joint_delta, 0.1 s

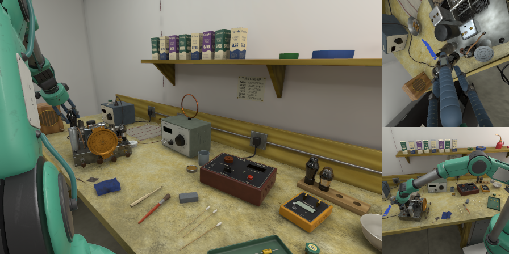R joints -69 20 43 56 -32 33 101, 451 883 219, 44 37 -82, -4 -90 -43, 51. Torso joints 231. Camera 26 -276 505, 75 59 -31, 62 -78 0

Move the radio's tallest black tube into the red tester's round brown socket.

R500487472501531537463486
